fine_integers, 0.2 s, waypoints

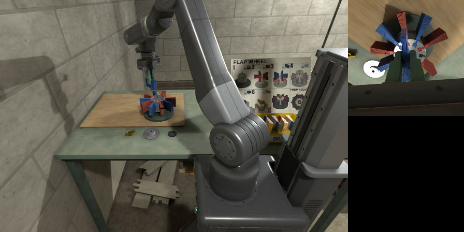R 373 -503 191, 0 0 -100, -67 -74 0, 11. Base. Camera 214 399 558, 4 -84 -54, -100 -3 -3
37317,-50323,19073,29271,-11367,50,1102,0,0,0

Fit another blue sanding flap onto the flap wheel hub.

32269,-51354,19353,30173,-8776,48,0,8,-3,5
